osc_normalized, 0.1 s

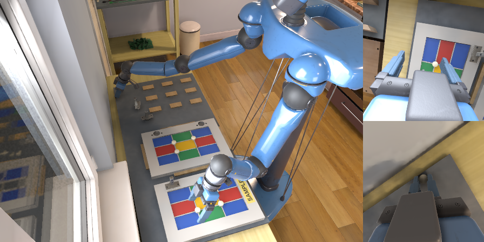R 749 -501 29, 39 -17 -91, -39 -92 0, 22. L 527 399 147, 42 17 -89, 4 -99 -17, 94. Base. Camera 701 870 1152, -17 -67 -72, -96 26 -1

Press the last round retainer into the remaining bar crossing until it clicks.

[0.001, 0.000, 0.062, 0.000, 0.000, 0.000, 1.00, 0.000, 0.000, 0.000, 0.000, 0.000, 0.000, -1.00, 0.000, 0.000, 0.000]
